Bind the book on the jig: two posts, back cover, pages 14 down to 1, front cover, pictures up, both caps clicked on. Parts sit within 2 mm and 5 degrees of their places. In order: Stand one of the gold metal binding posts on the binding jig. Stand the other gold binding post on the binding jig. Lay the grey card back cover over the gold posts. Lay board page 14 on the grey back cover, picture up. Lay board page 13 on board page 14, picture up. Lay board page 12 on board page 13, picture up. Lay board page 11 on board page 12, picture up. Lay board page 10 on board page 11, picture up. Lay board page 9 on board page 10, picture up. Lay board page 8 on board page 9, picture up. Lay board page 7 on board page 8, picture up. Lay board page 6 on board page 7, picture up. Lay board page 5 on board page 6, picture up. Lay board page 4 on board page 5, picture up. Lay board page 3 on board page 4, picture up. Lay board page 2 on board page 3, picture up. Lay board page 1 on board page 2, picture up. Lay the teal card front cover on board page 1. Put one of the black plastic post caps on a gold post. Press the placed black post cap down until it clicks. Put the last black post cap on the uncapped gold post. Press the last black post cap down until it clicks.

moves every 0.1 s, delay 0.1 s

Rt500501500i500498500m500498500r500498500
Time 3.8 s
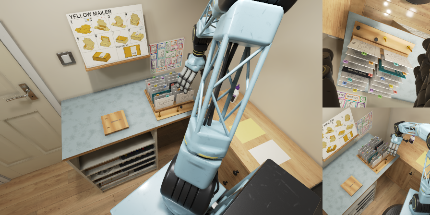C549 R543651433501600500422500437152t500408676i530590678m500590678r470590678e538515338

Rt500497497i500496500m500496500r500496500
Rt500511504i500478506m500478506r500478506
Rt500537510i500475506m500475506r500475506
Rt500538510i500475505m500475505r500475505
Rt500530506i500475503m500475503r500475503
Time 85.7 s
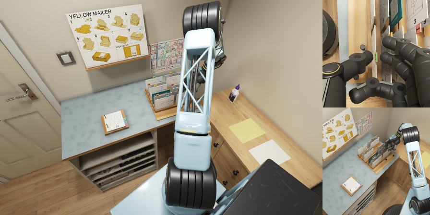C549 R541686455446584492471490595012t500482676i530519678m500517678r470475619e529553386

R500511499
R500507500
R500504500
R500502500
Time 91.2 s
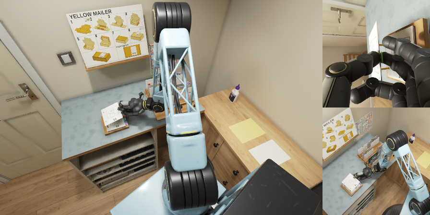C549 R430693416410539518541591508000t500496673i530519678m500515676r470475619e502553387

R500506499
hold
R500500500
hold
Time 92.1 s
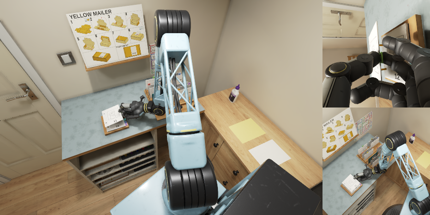C549 R430699417409536519537593503000t500496673i530519678m500515676r470475619e503559391

R500505500
R500505499500500499500
R500505500500500498500
R500506500501500498500
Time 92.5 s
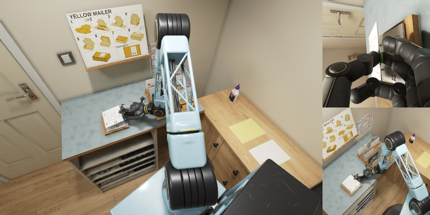C549 R430702416408536518537593503000t500496673i530519678m500515676r470475619e503562393

R499509500501500497500
R499513499502500496500e490505502
R499513499e489505502
R499510499501500497500e493505502
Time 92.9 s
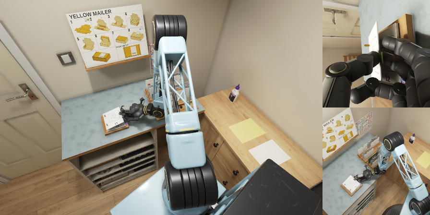C549 R430706416410539519541591505000t500496673i530519678m500515676r470475619e501563393

Re497502500
R500501500
hold
hold
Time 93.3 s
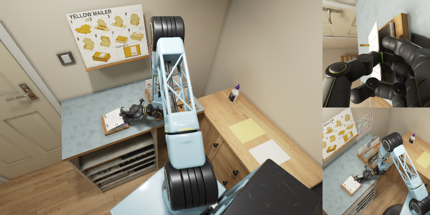C549 R430708416411541519542590506000t500496673i530519678m500515676r470475619e499565394

hold
Rt500483504m500503500
Rt500474505m500505500
Rt500473504m500507500
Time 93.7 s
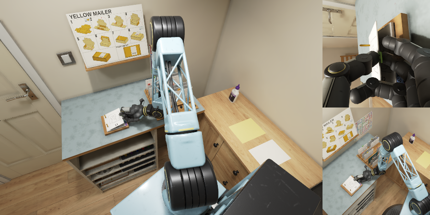C549 R430708416411541519543590506002t500491674i530519678m500515676r470475619e499564394

Rt500486502m500507501
Rt500504499
Rt500511499m500503502
Rt500511498m500499502
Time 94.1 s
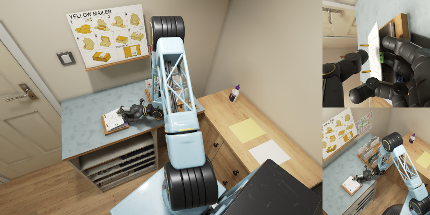C549 R430708416411541519543590506022t500475677i530519678m500520676r470475619e499564394

Rt500507499m500495501
Rt500504499m500491500
Rm500489498
Rm500494498
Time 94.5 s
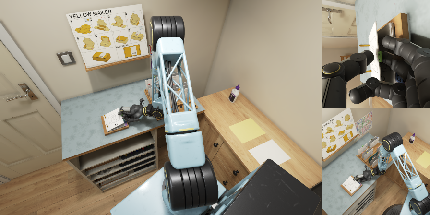C549 R430708416411541519543590506010t500483675i530519678m500517678r470475619e499564394

Rm500502499
Rm500505500
Rm500505500
hold
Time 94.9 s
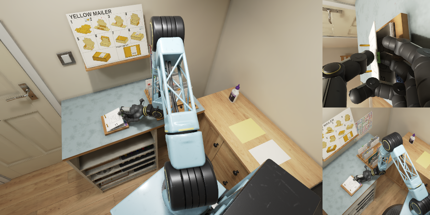C549 R430708416411541519543590506007t500484675i530519678m500515677r470475619e499565394

hold
R502501501500500499500
R505501502499500497500
R508502503499500495500
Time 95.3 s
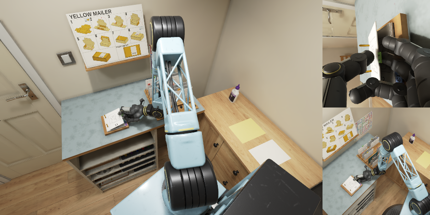C549 R430708417411542519543590506009t500484675i530519678m500517677r470475619e499564394

R510503504499500493500
R513505506500499490500
R515503509502497488500
R517498511505494488500
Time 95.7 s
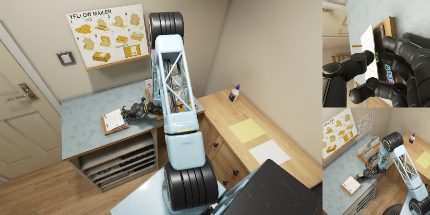C549 R434710418415549518551586505009t500484675i530519678m500517677r470475619e498561391

R517491514508491489500
R519483519511488490500t500499501m500500501
R521477523513487492500t500498501
R524474527513486493500t500498501m500500501
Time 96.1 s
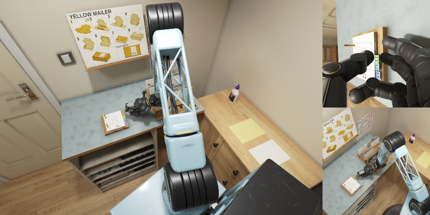C549 R441707424422560515562576520009t500484675i530519678m500517677r470475619e497553386

R526473529512486493500t500498500
R528472532512486492500
R528472533512486493500e502487489
R529472534512485493500
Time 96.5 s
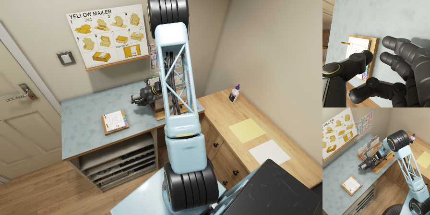C549 R453695437426567511563562548012t500482676i530519678m500517678r470475619e500545380

R530474534511485494500
R531474536511485494500
R532475536511485494500
R531477537511484494500
